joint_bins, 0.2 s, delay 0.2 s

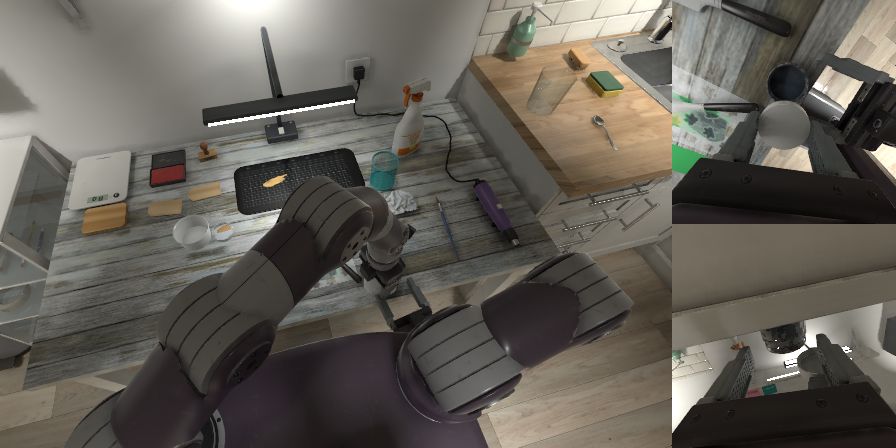R joints 80 81 75 53 -89 -91 -29, 297 -246 37, 99 16 0, -16 99 0, 80. L joints -57 60 11 80 0 29 166, 315 -198 84, 0 0 -100, -94 -33 0, 62. Torso joints 763. Camera 9 -20 866, 53 -13 -84, -24 -97 0

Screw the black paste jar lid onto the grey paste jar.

84 141 127 123 180 97 129 202 127 141 122 110 128 139 134 141 128
